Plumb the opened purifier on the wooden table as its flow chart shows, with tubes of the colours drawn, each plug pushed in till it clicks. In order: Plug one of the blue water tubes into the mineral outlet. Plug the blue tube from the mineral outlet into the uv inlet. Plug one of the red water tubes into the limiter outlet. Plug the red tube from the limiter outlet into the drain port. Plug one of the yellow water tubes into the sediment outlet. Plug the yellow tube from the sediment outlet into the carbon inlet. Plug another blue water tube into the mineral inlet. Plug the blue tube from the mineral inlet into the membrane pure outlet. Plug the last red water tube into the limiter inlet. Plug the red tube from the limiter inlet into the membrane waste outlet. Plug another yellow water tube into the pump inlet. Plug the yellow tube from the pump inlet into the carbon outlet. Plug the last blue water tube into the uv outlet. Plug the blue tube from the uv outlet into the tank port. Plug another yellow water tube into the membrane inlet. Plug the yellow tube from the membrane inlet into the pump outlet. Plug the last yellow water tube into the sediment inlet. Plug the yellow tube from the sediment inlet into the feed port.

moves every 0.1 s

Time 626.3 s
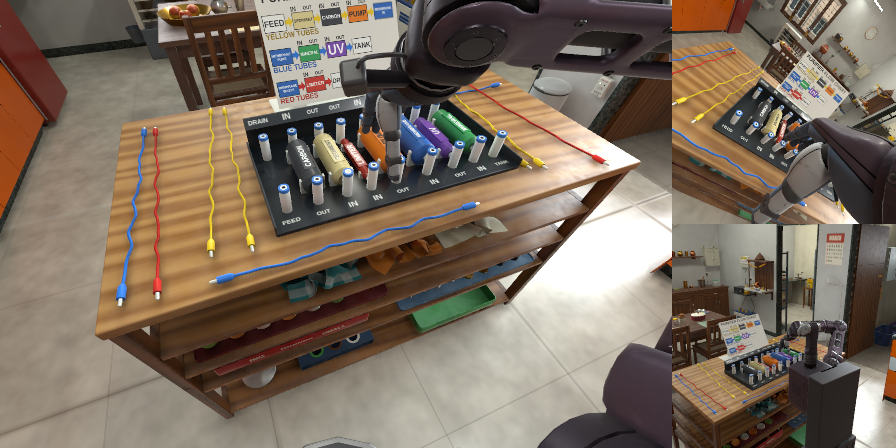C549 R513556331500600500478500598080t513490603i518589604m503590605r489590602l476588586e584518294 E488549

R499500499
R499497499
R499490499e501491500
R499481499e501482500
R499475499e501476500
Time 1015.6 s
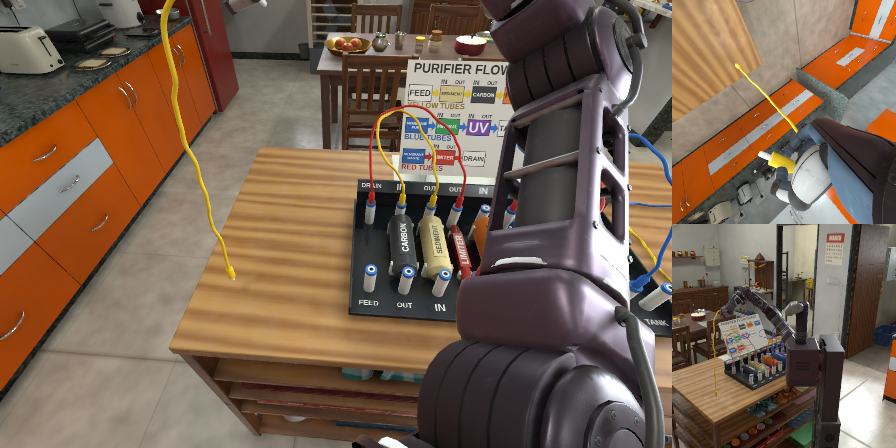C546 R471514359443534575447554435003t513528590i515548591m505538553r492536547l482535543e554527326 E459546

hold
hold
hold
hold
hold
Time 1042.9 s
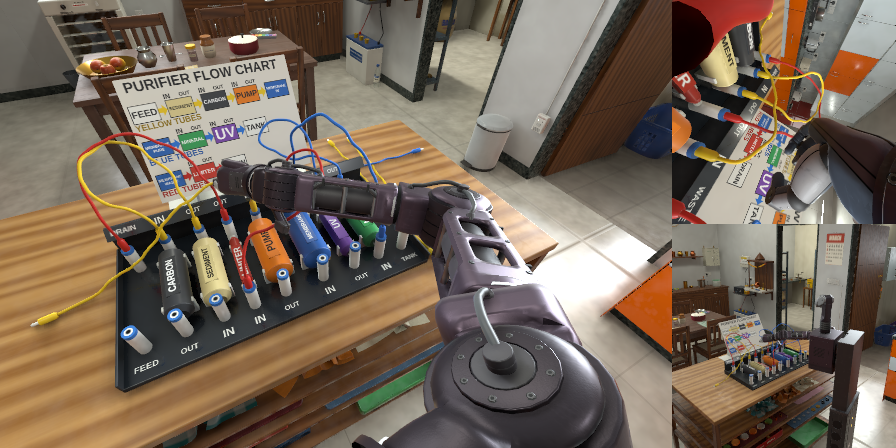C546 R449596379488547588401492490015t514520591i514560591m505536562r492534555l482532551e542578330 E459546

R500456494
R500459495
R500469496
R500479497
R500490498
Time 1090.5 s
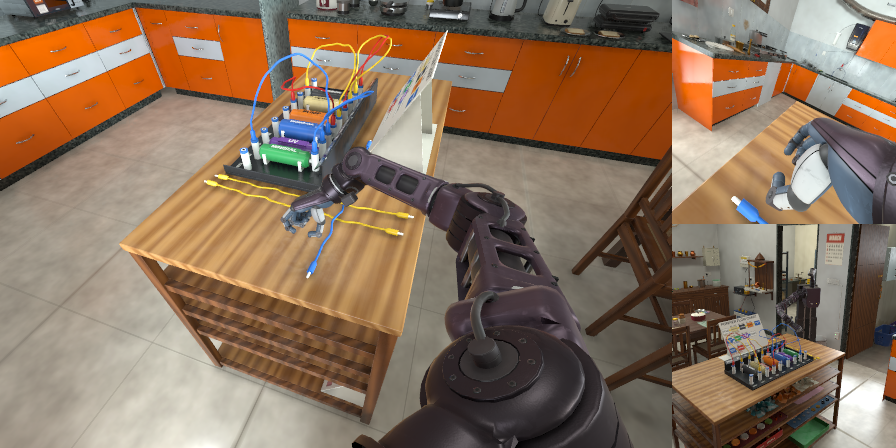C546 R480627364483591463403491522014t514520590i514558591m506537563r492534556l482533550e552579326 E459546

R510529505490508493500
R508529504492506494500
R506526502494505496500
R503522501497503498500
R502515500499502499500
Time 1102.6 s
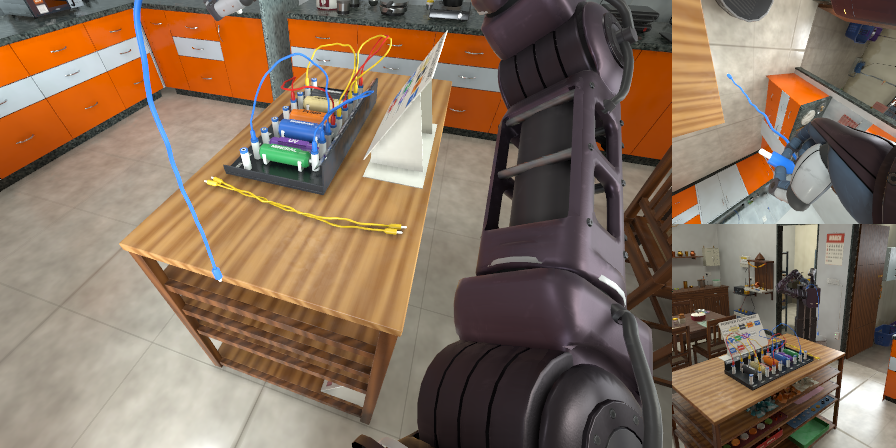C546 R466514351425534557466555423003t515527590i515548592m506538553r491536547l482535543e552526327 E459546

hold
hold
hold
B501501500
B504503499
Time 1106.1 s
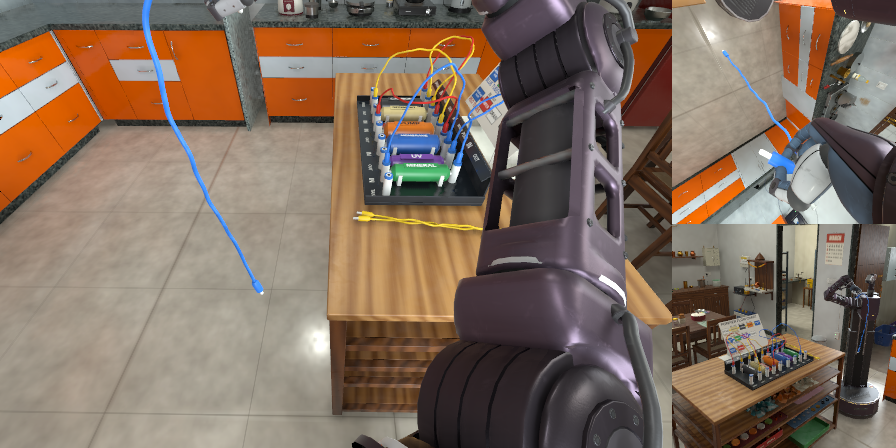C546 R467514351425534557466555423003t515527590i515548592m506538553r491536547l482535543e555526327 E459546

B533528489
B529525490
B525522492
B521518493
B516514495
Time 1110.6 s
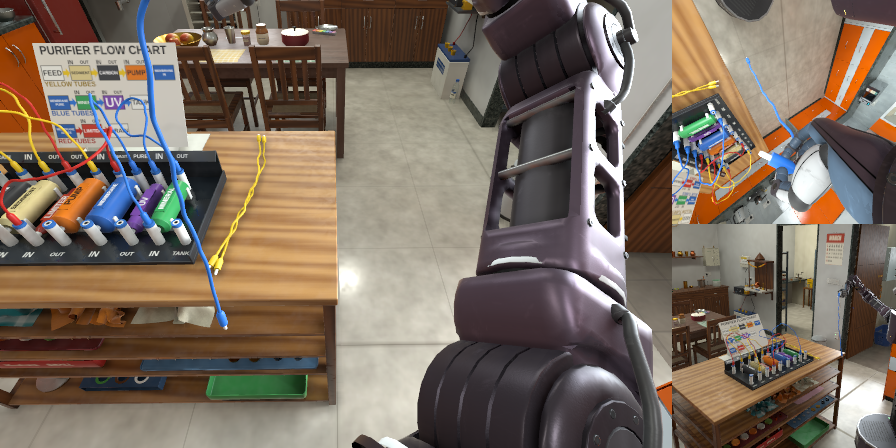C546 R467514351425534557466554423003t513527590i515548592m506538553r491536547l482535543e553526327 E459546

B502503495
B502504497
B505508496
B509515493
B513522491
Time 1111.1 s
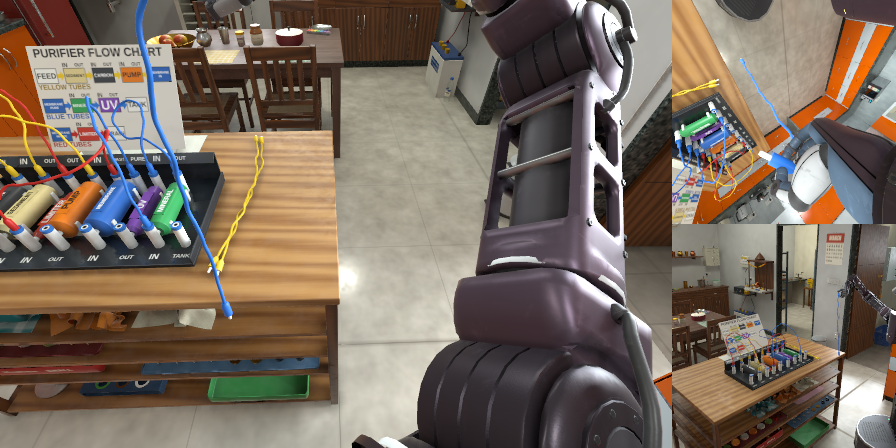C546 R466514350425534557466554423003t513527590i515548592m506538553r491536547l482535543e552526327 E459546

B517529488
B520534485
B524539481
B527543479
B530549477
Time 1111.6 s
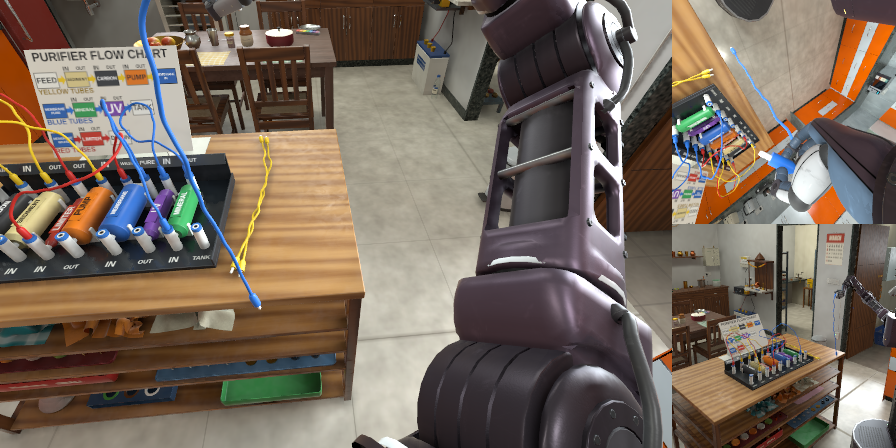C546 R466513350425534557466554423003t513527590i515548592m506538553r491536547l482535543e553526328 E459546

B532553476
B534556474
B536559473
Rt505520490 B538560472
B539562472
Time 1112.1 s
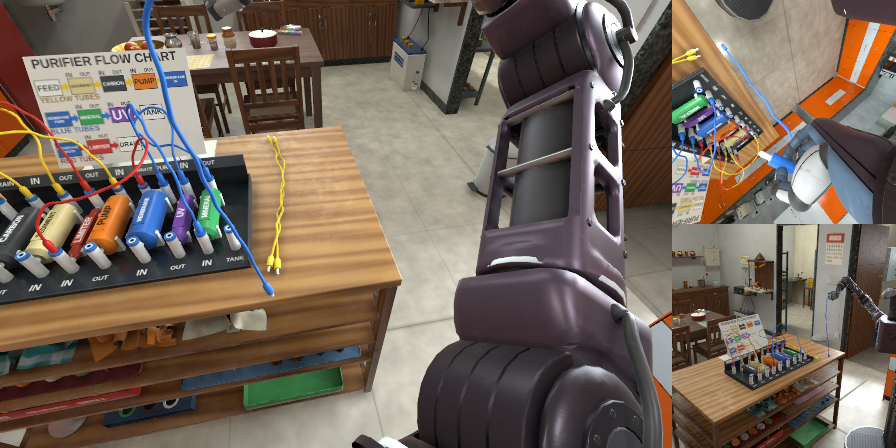C546 R466513351425534557466555423003t513527590i515548592m506538553r491536547l482535543e555526328 E459546

B539563471
B540564470
B539563470
B538562471
B537561472
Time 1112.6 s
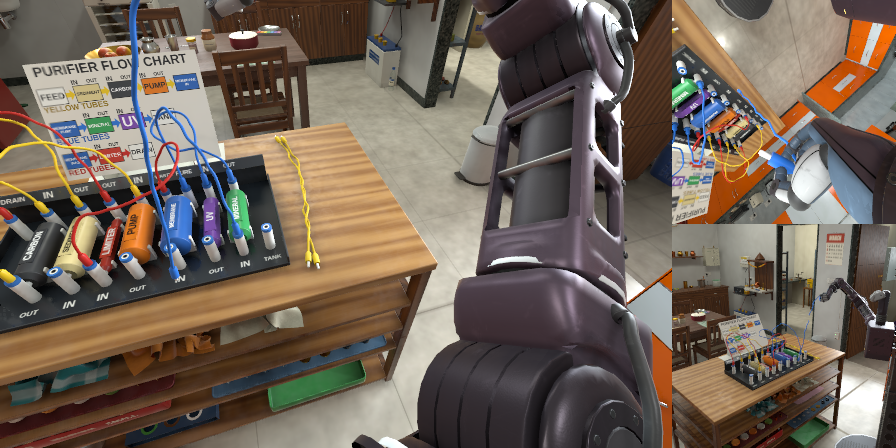C546 R466514351425534557466555423003t514527590i515548592m506538553r491536547l482535543e555526328 E459546

B536557474
B534554475
B532551476
B528547478
B526542480
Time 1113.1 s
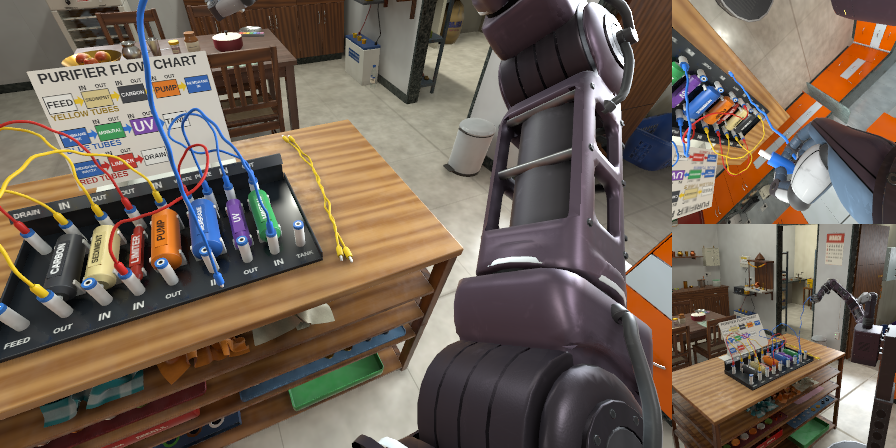C546 R467514351425534557466554423003t514527590i515548592m506538553r491536547l482535543e555526328 E459546

B523537483
B519532486
B515526488
B512520491
B508513494
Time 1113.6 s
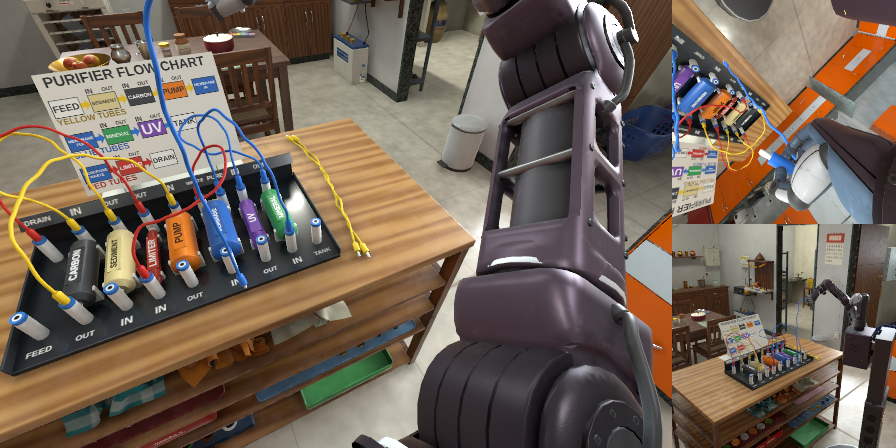C546 R467514351425534557466555423003t514527590i515548592m506538553r491536547l482535543e554526327 E459546

B504507497
hold
hold
hold
hold
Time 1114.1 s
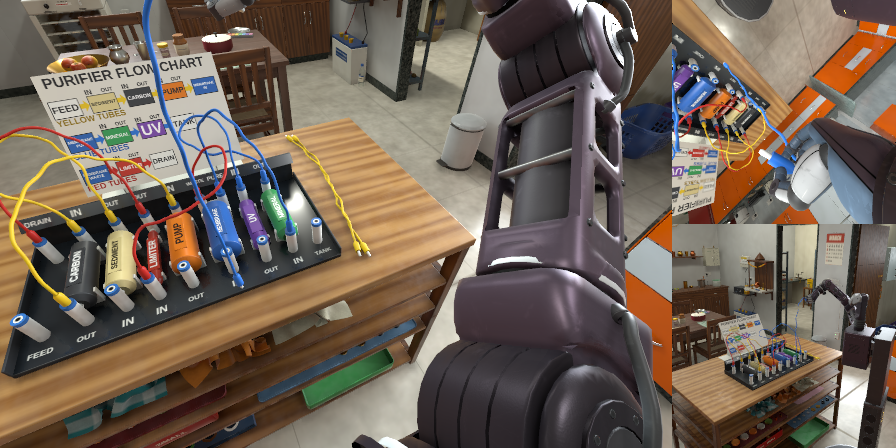C546 R466514351425534557466554423003t514527590i515548592m506538553r491536547l482535543e552526327 E459546

hold
hold
hold
hold
hold
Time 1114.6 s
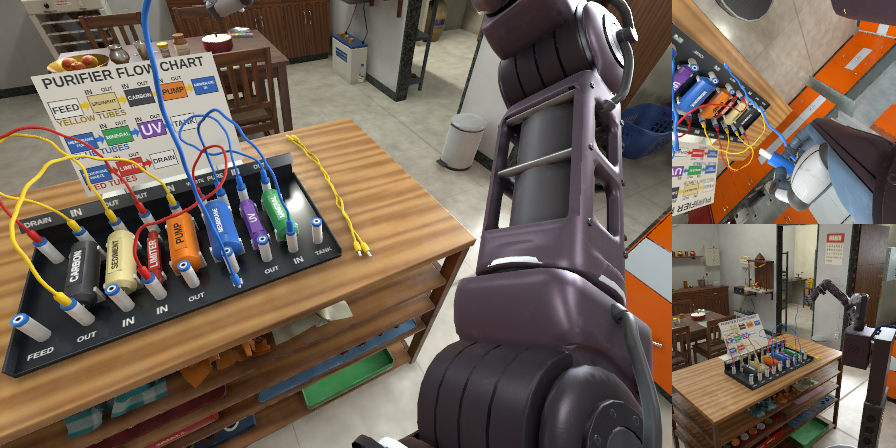C546 R466514351425534557466554423003t514527590i515548592m506538553r491536547l482535543e552526327 E459546

hold
hold
hold
hold
hold
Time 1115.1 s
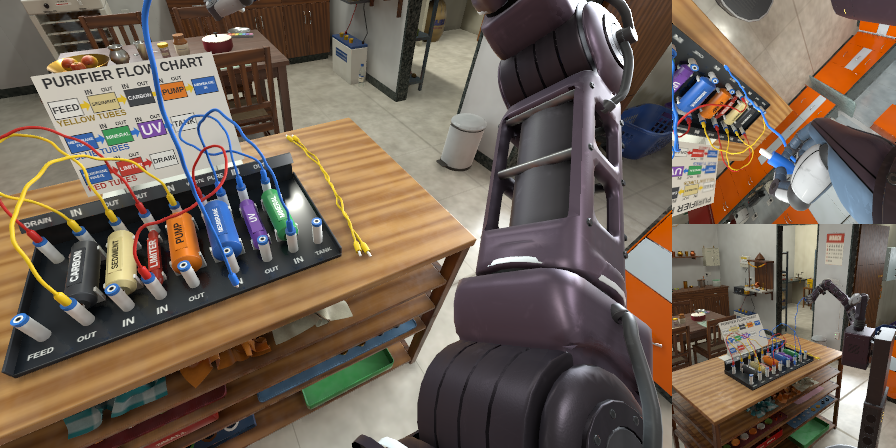C546 R466514351425534557466554423003t514527590i515548592m506538553r491536547l482535543e552526327 E459546

hold
hold
hold
hold
hold
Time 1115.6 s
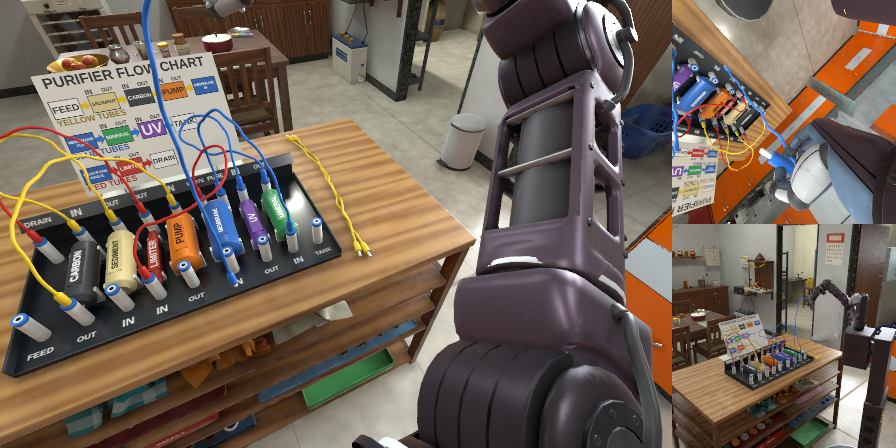C546 R466514351425534557466554423003t514527590i515548592m506538553r491536547l482535543e552526327 E459546

hold
hold
hold
hold
hold
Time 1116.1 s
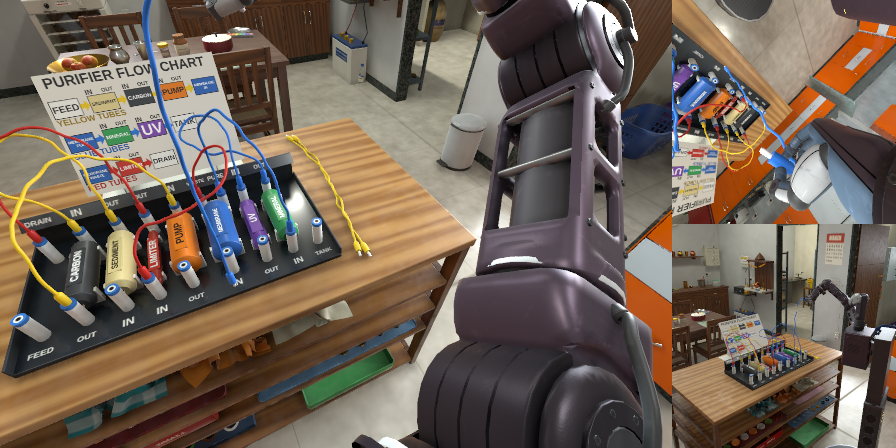C546 R466514351425534557466554423003t514527590i515548592m506538553r491536547l482535543e552526327 E459546

hold
hold
hold
hold
hold
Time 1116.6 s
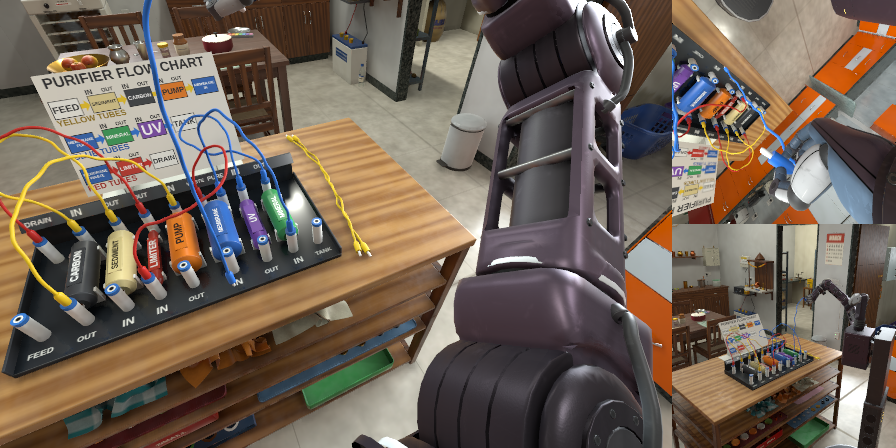C546 R466514351425534557466554423003t514527590i515548592m506538553r491536547l482535543e552526327 E459546

hold
hold
hold
hold
hold
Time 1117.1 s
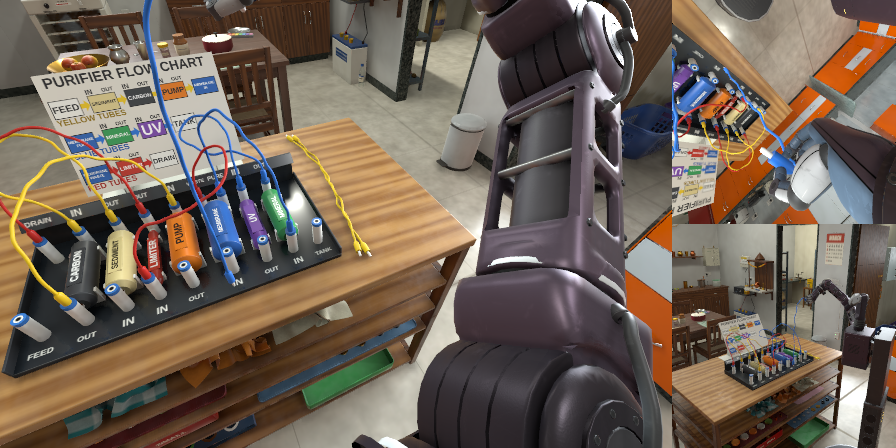C546 R466514351425534557466554423003t514527590i515548592m506538553r491536547l482535543e552526327 E459546

hold
hold
hold
hold
hold
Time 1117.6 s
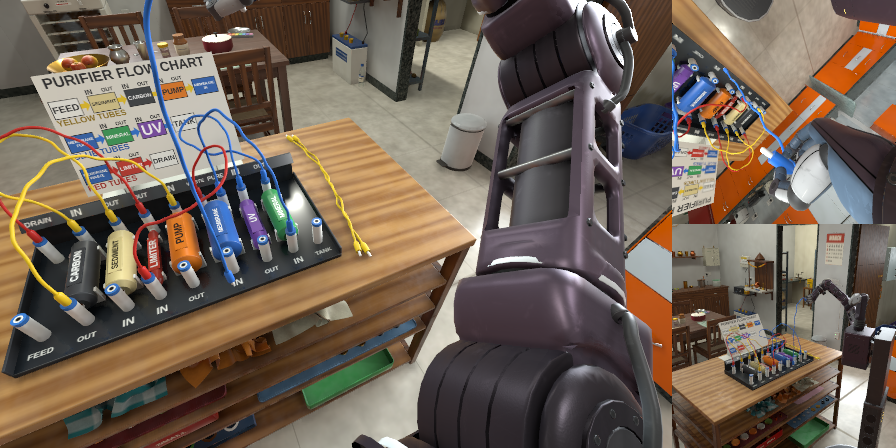C546 R466514351425534557466554423003t514527590i515548592m506538553r491536547l482535543e552526327 E459546

hold
hold
Rt503520488
hold
hold
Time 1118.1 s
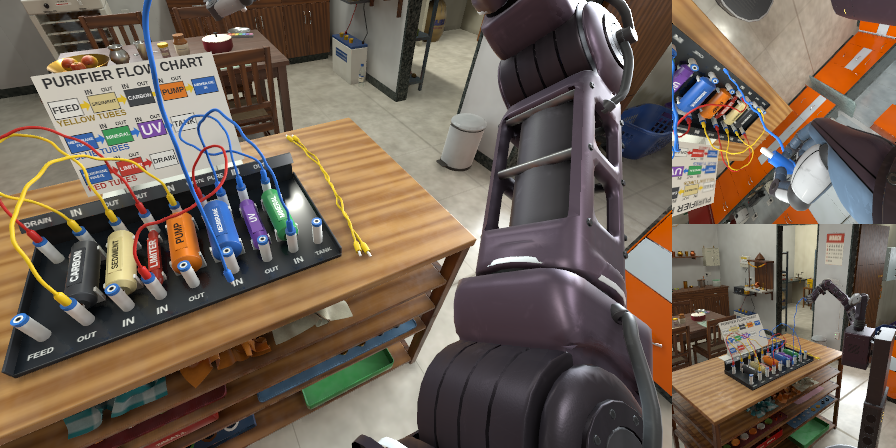C546 R466514351425534557466554423003t514527590i515548592m506538553r491536547l482535543e552526327 E459546

hold
hold
hold
R498499497
R496499496
R493499495e500495498
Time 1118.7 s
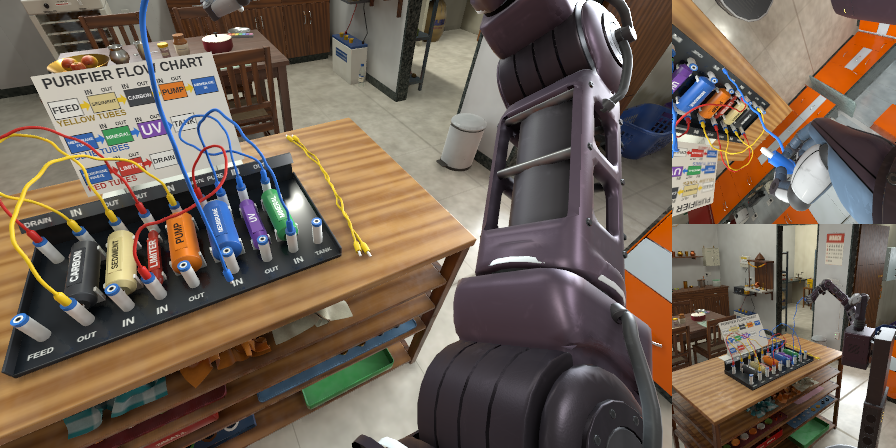C546 R465514350425534557466554423003t514527590i515548592m506538553r491536547l482535543e552526327 E459546

R490500493500499500500e499493498
R486500491
R483500489500498500500
R479500487
R476500485500498500500
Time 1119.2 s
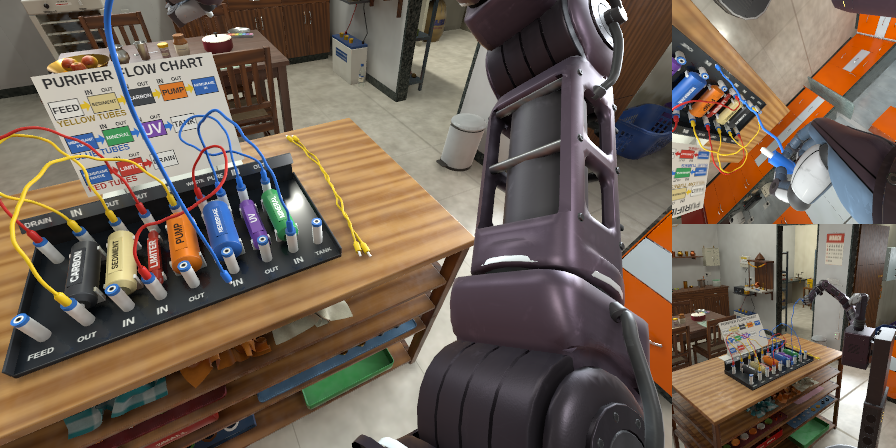C546 R457514345424534555468554422003t514527590i515548592m506538553r491536547l482535543e548523327 E459546

R472499483500498500500
R470499481500498500500e482491500
R465499479500497501500e478489500
R463499477500497501500e475489500
R459500475500497500500e469491500
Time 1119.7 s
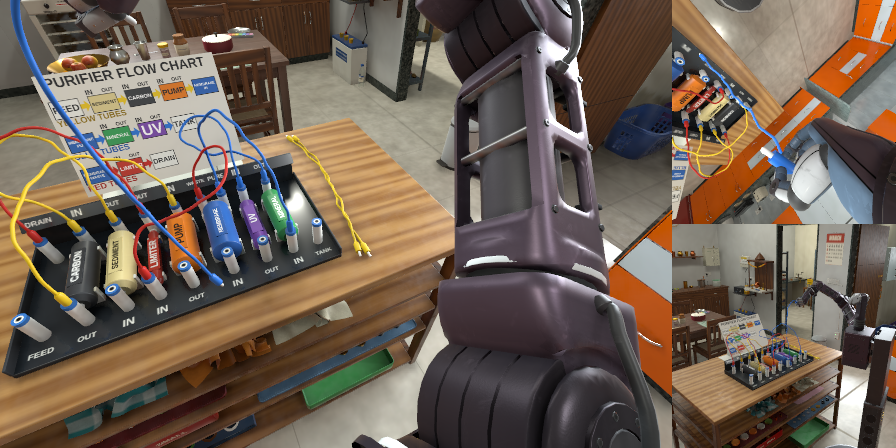C546 R440514335422534552472554421003t514527590i515548592m506538553r491536547l482535543e537518327 E459546

R457500474501496500500
R456500473500496501500
R456499473500497501500
R457499473500497500500
R458500473501496500500e463491490
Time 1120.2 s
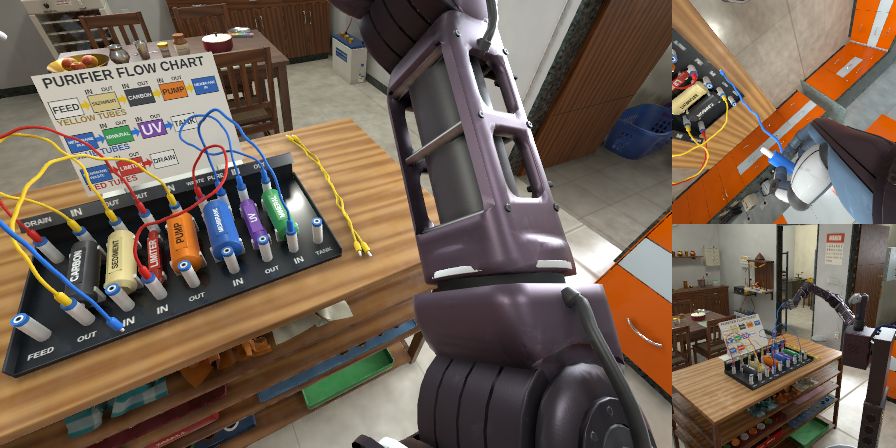C546 R417514322419535547477554419003t514527590i515548592m506538553r491536547l482535543e517513325 E459546

R457500473500496501500e463492487
R458499474500497501500e462494485
R459499475500497501500e461496484
R462499476501497501500
R465499477501497501500
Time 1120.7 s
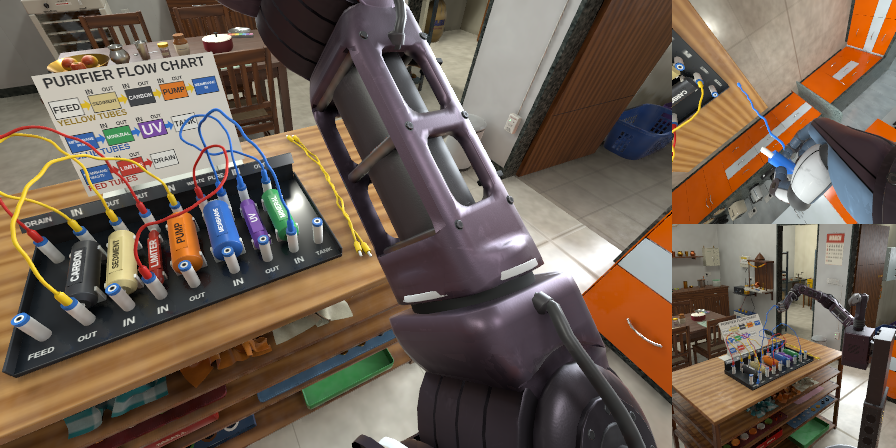C546 R396514310416534542482555418003t514527590i515548592m506538553r491536547l482535543e497510317 E459546

R468499479500498500500
R472500482500498500500
R476500484500498501500
R479499486500498501500
R482499487
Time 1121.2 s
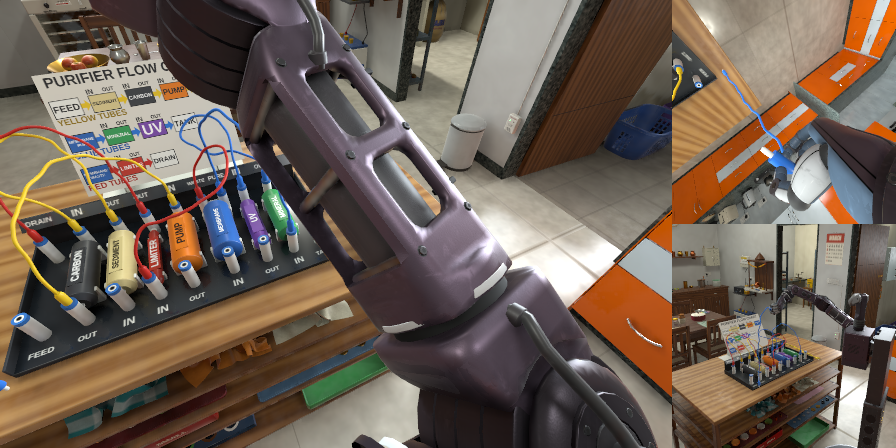C546 R382514302414535539485554417003t514527590i515548592m506538553r491536547l482535543e482511308 E459546

R486500489501499500500
R489500492
R494501495e496499494
R499504498500500501500e501499501
R502508499e504502507
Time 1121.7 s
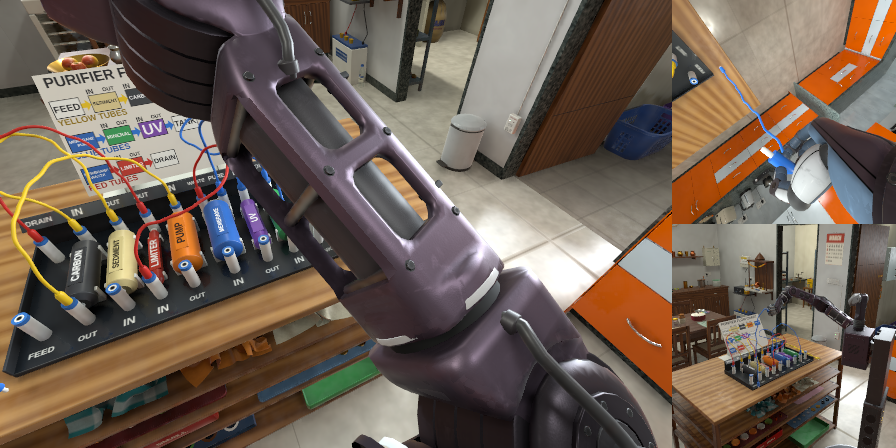C546 R378515299414534538485555418003t514527590i515548592m506538553r491536547l482535543e478511304 E459546

R502513500e504505509
R502519501e506507512
R503524501e508509515
R506527503500499500500e510510517
R510530507
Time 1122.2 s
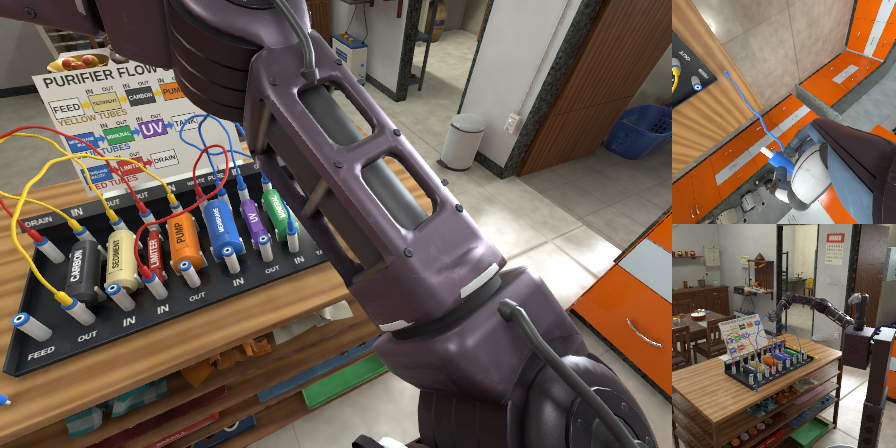C546 R380527301414534538485555418003t514527590i515548592m506538553r491536547l482535543e482515311 E459546

R515532511
R520534515
R525534519
R529533523e532515525
R532533526e535516524
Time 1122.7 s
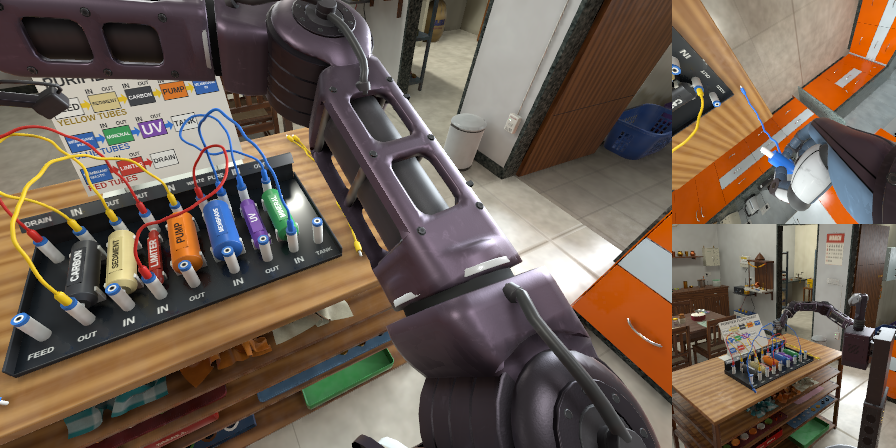C546 R392544311414534538485555418003t514527590i515548592m506538553r491536547l482535543e494523323 E459546

R534531527e536518522
R535530528e537521520
R534528528e536521516
R533527527e535520513
R531525525499501500500
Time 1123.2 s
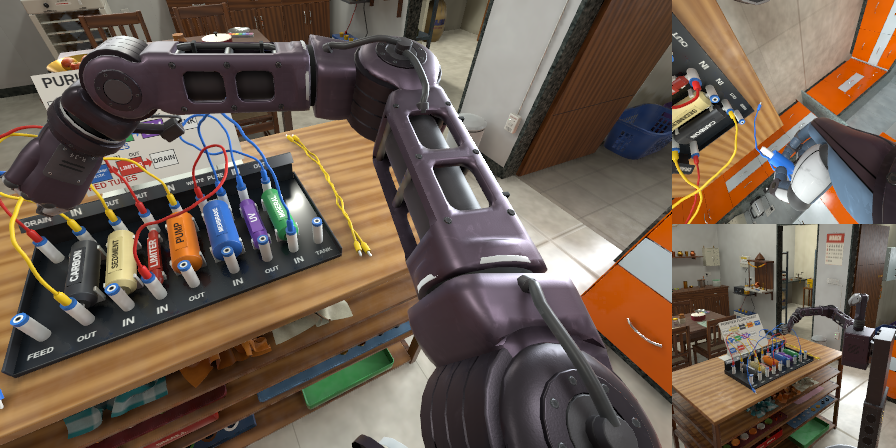C546 R410560326414534538485555417003t514527590i515548592m506538553r491536547l482535543e513533333 E459546

R528522523498502500500
R524520520497503500500
R518515515497504501500
R513510510497503501500
R508506506497503500500
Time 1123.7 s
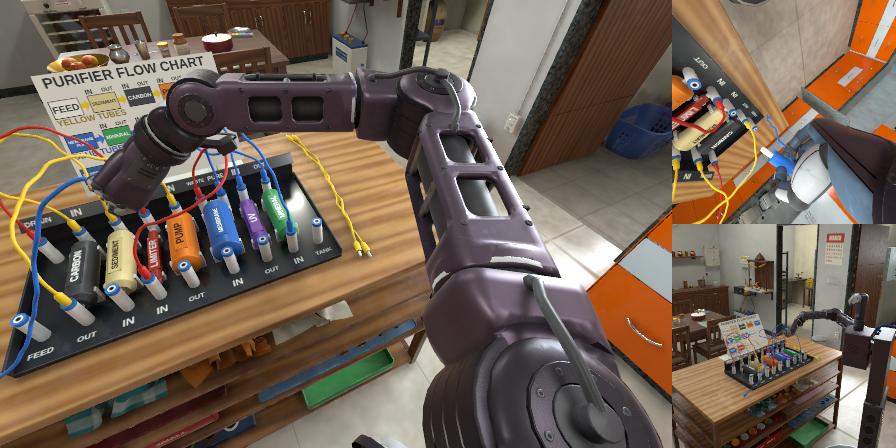C546 R420568335415535540480550416003t514527590i515548592m506538553r491536547l482535543e526542335 E459546

R504503502
R501501500
hold
hold
hold
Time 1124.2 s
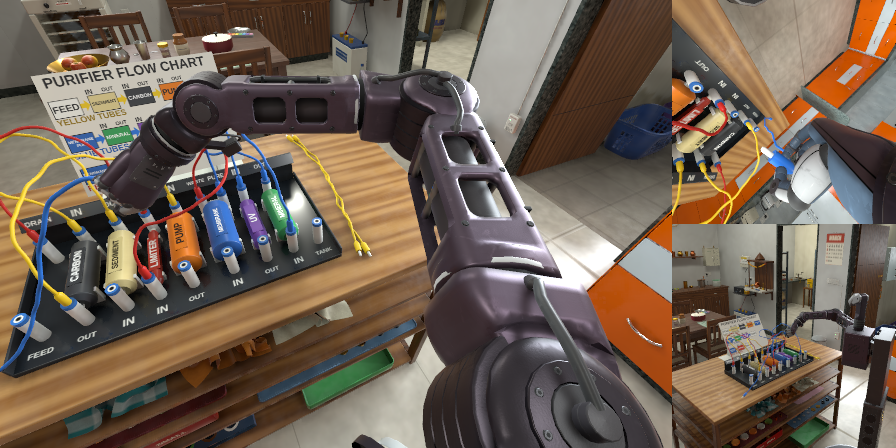C546 R421569336416535541479549415003t514527590i515548592m506538553r491536547l482535543e527542335 E459546

hold
hold
R501499498
hold
R500499498500500501500
hold
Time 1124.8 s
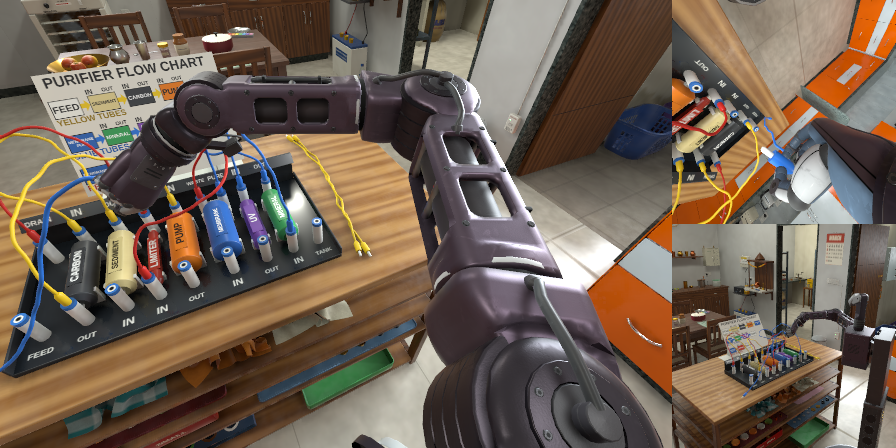C546 R421569336416535541479549415003t514527590i515548592m506538553r491536547l482535543e527542335 E459546

hold
hold
hold
hold
hold
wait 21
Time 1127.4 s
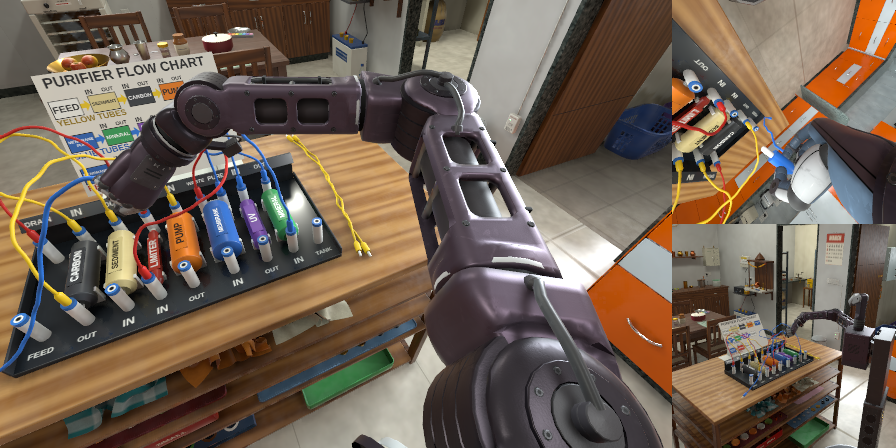C546 R421569336416535541479549415003t514527590i515548592m506538553r491536547l482535543e527543335 E459546

hold
hold
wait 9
R503502501
R507506504
R514513510499501500500
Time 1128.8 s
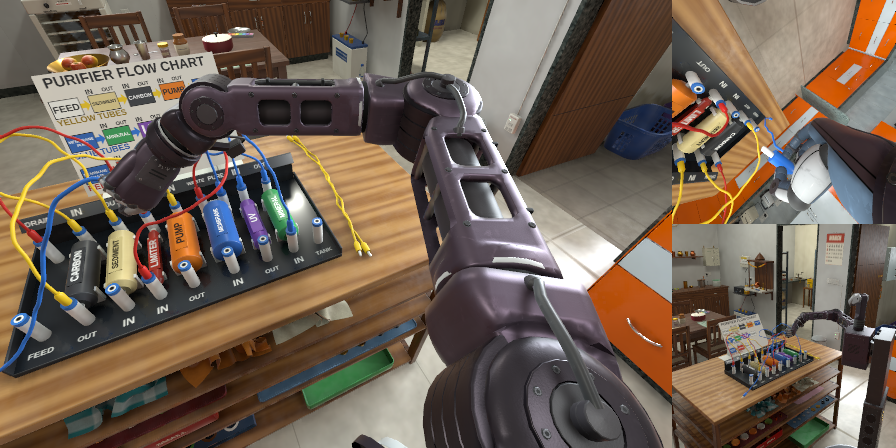C546 R422570337416535541479549415003t514527590i515548592m506538553r491536547l482535543e529544336 E459546

R520518516498502501500e520512500
R525523520496504502500e527514498
R528526522494507504500
R527525522491509506500
R526524522490511507500
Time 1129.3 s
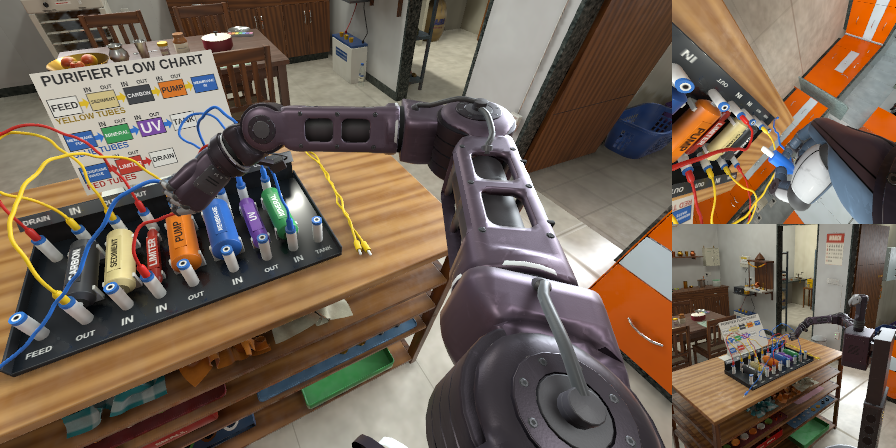C546 R435581348418534546468539414003t514527590i515548592m506538553r491536547l482535543e541551334 E459546

R524525520489512507500
R523527519488512508500
R521529519488511508500
R520530518488511509500
R517532517488510509500
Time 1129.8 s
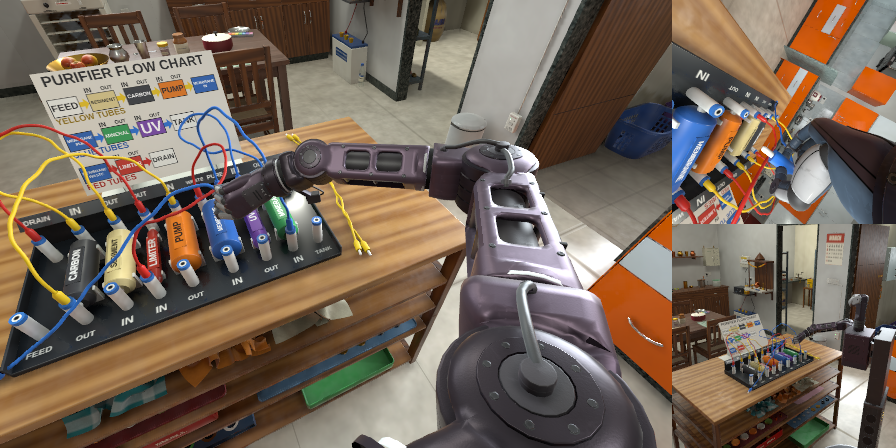C546 R447595359423534555447514416003t514528590i515548592m506538553r491536547l482535543e552564330 E459546

R515535515489509508500e507538487
R511537513491508507500e502541485
R508537510494506505500e499540484
R505531507496504503500e496533487
R503524504e495525490
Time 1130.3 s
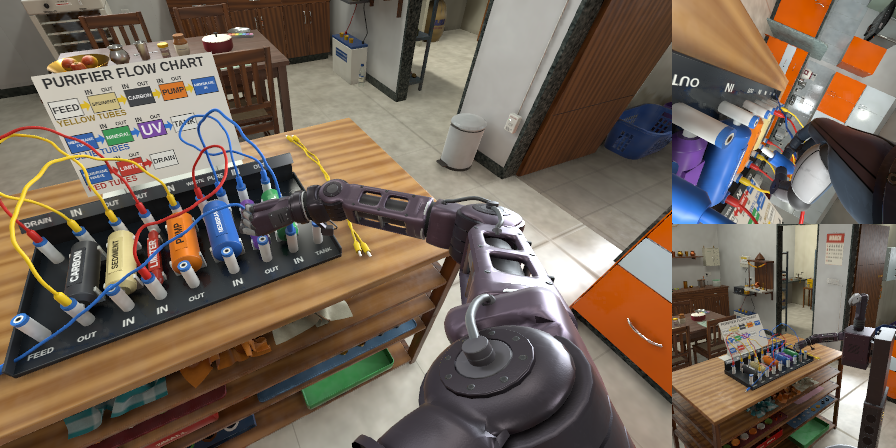C546 R453614366427534559437496423003t514527590i515548592m506538553r491536547l482535543e552584324 E459546

R502516502e496516493
R501509501e497510496
R500503500
hold
hold
